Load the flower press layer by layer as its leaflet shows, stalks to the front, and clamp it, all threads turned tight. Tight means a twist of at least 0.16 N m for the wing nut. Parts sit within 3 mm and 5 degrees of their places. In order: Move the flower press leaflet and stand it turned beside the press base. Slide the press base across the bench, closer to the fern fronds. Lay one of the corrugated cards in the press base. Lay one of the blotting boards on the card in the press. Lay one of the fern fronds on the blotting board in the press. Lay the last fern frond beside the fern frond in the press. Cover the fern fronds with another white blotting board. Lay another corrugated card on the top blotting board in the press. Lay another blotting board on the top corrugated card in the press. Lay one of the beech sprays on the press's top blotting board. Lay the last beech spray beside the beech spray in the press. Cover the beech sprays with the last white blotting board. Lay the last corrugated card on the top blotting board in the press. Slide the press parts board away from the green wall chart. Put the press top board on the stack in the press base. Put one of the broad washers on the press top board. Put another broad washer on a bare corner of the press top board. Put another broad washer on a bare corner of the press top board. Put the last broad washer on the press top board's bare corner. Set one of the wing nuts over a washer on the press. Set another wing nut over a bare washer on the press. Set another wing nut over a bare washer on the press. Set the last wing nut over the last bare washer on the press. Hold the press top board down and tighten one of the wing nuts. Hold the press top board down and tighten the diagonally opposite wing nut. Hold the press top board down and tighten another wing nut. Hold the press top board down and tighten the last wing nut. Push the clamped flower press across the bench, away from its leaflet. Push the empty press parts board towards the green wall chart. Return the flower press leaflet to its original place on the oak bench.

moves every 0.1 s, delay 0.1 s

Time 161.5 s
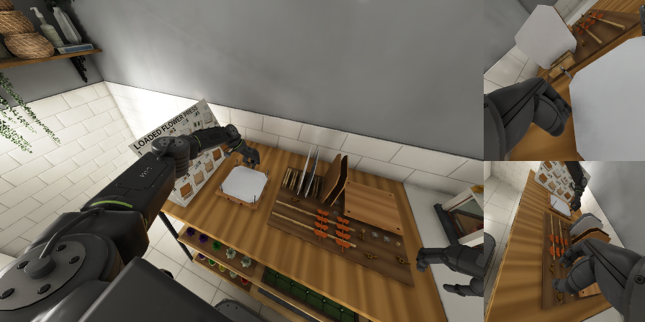C543 R605605272500600500447500585030t513518605i519561605m505560606r491534555l482533550e621559179 L514638385509600499402509515000t518462567i515460605m505463563r491466556l481468551e452573331 E526543

L499498499
L501496501
L501487503
L501477503
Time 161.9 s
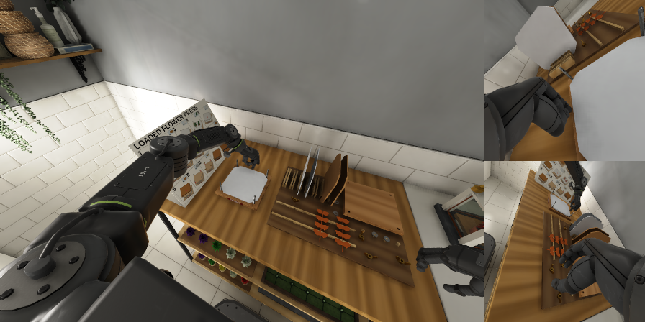C543 R605605272500600500447500585030t513518605i519561605m505560606r491534555l482533550e621559179 L514637386509600499402510515000t518462567i515460605m505463563r491466556l481468551e453573331 E526543

L501469502
L500468500
L499478499
L499489499
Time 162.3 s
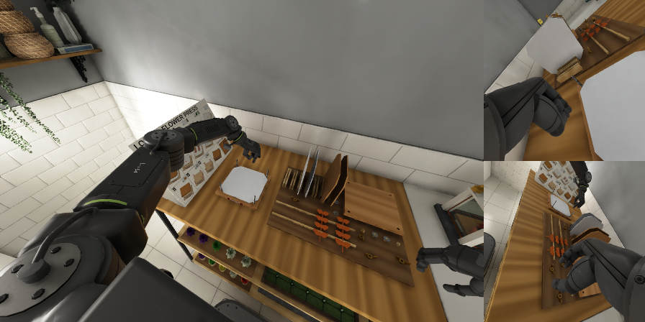C543 R605605272500600500447500585030t513518605i519561605m505560606r491534555l482533550e621559179 L514626386509600499402509515000t518462567i515460605m505463563r491466556l481468551e450568332 E526543

hold
hold
hold
L499495499
L500491499500499500500
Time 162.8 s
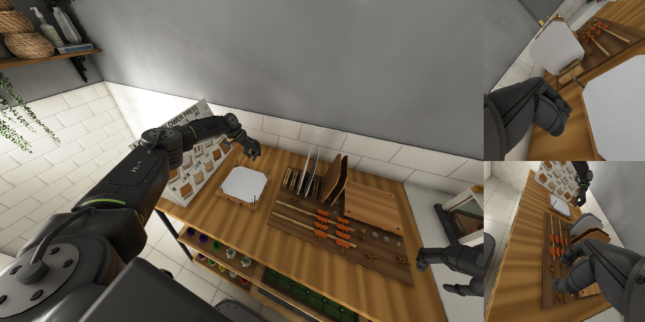C543 R605605272500600500447500585030t513518605i519561605m505560606r491534555l482533550e621559179 L514626386509600499402509515000t518462567i515460605m505463563r491466556l481468551e450567332 E526543

L500488500e501491501
L500487500
L500487499
L499488499
